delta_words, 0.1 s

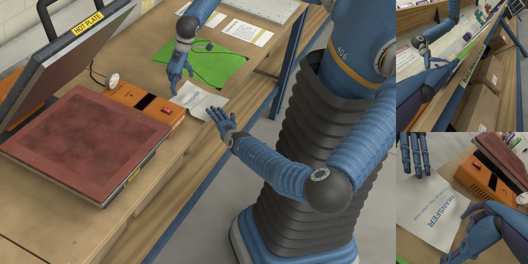R 77 1267 1645, 23 95 20, -55 29 -78, 62, tips 15 -13 141, 15 94 142, 7 34 80, -9 32 70. L 233 1335 1408, -11 92 38, 28 40 -88, 31, tips 62 -120 84, 27 -161 111, 4 -173 118, -18 -163 113. Camera 2157, 7 68 73, 99 -11 0

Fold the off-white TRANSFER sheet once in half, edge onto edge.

R right 1 down 4 away 2 tipaway 1 open 1t500499500i499502500m500500500r500500500 L right 7 up 12 near 3 tipaway 0 open 1i500500500m500501500r500500501
